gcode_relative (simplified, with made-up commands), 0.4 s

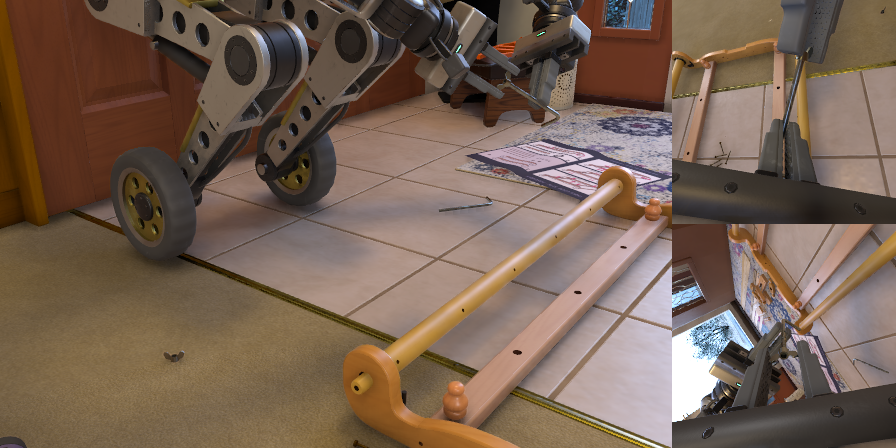R 454 88 348, 34 78 -52, -37 -40 -84, 28. L 480 159 311, 24 -70 -68, -90 10 -42, 5. Camera 962 -801 535, -64 67 -38, 73 68 -3

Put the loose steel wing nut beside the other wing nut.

T1 G91 G1 X-0.3 Y0.3 Z0.1 A-25.9 B-31.1 C32.8 S25.2
T2 G91 G1 X1.5 Y0.0 Z0.7 A2.5 B6.6 C-3.7 S0.4
